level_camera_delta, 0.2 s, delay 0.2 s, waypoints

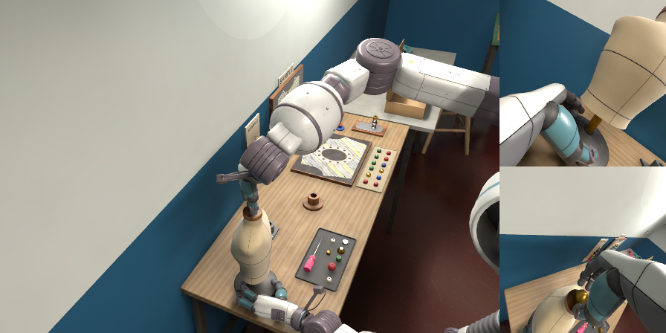R -24 781 859, 1 100 1, -14 -1 99, 38, tips 22 28 153, 34 86 154, 9 87 154. L -11 1107 827, -27 37 89, 96 14 23, 80, tips 24 -9 154, 30 -108 155, 7 -110 155. Base. Camera 1919, -2 61 79, 100 4 0

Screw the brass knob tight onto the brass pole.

R500502500499455500499t500501501i500500500m500500500 L501504499499500499499t497500500i500500500m498502500 B499501500
